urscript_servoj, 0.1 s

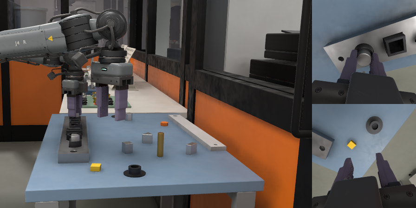R joints -9 -9 29 117 -12 -106 -50, 330 -377 152, 0 0 -100, 52 -86 0, 48. L joints -13 6 -21 105 -4 -90 -14, 326 132 56, 0 1 -100, -64 -77 -1, 29. Torso joints 587. Base. Camera 100 -1255 333, 36 92 -17, 93 -36 3
servoj([-0.1494, -0.1527, 0.5072, 2.0494, -0.2101, -1.8484, -0.8654]) # right
rq_move(125) # right
servoj([-0.2286, 0.0985, -0.3677, 1.8248, -0.0618, -1.5762, -0.2520]) # left
rq_move(178) # left
set_torso([0.587])
set_base([0.000, 0.000, 0.0000])

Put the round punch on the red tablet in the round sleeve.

servoj([-0.2291, 0.0973, -0.3668, 1.8257, -0.0619, -1.5776, -0.2527]) # left
rq_move(137) # left
set_base([0.000, 0.000, -0.0001])
